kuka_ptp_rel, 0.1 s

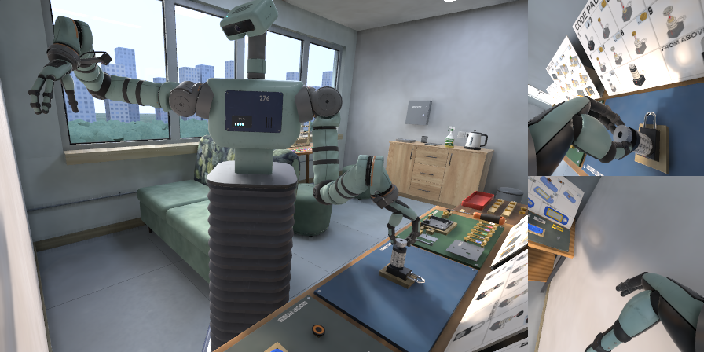R joints -22 93 47 118 117 -91 53, 358 -432 399, 0 0 -100, 100 0 0, 81, tips 13 -10 103, 18 89 104, 3 90 105. L joints 10 3 13 115 20 -146 121, 353 400 102, 0 0 -100, 2 -100 0, 20, tips 13 -22 104, 19 -55 105, 5 -54 105. Torso joints 365. Base. Camera 989 58 421, -97 -2 -25, -3 100 4

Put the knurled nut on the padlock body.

R: PTP_REL {A1 0.00, A2 0.01, A3 0.12, A4 0.02, A5 0.09, A6 -0.11, A7 0.07}
L: PTP_REL {A1 -1.32, A2 1.92, A3 -1.43, A4 1.17, A5 2.15, A6 1.05, A7 -1.74}
L: GRIP(5.2)
